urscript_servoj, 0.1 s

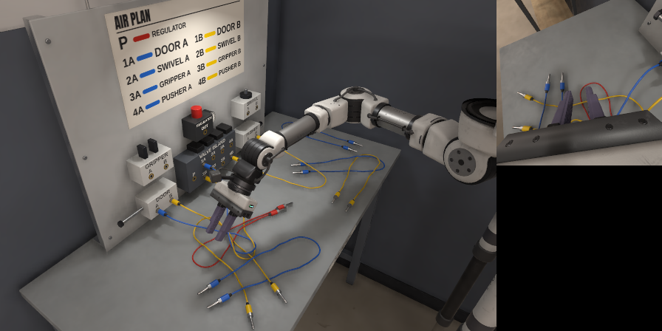R joints 30 87 -96 107 -94 45 -2, 711 337 933, 13 64 -76, 98 -19 0, 25. Torso joints 679. Base. Camera 288 804 1576, 47 -67 -57, -82 -57 0
servoj([0.5178, 1.5106, -1.6712, 1.8614, -1.6380, 0.7850, -0.0373])
rq_move(197)
set_torso([0.679])
set_base([0.000, 0.000, 0.0000])

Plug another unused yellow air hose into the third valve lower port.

servoj([0.5285, 1.4518, -1.6360, 1.8403, -1.3992, 0.8877, -0.4660])
